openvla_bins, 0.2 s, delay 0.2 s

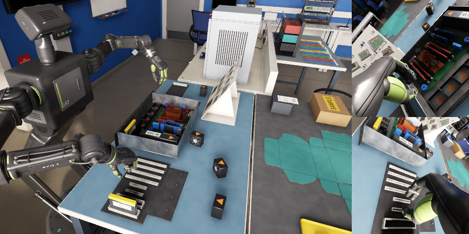R -189 198 834, -2 83 56, 60 -44 67, 21, tips 15 28 124, 24 64 125, 7 65 125, -10 40 66, -22 39 60. L -97 -206 1298, -2 83 55, -84 -32 44, 13, tips 15 -33 125, 24 -61 125, 7 -61 125, -10 -40 66, -22 -39 60. Base. Camera 745, 3 -83 -56

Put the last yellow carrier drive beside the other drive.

130 144 111 129 111 116 56 128 128 128 128 128 128 128 128 128 128 128 128 128 128 128 128 128 128 128 128 128 35 128 128 128 128 128 128 128 128 128 128 128 128 128 128 128 128 128 128
